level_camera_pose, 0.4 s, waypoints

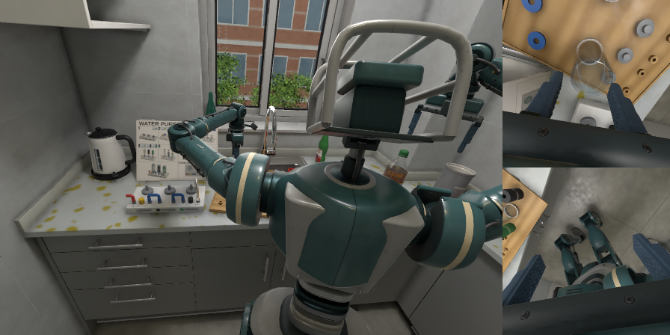R 521 227 603, 0 100 0, 74 0 -67, 110. L -40 500 971, -1 100 0, 20 0 -98, 56. Base. Camera 686, 3 50 87, 100 -7 0
R630557401500600500574500433110 L490625493499600500520500402056 B500500500

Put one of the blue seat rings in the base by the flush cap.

L488621507490600502498502400056
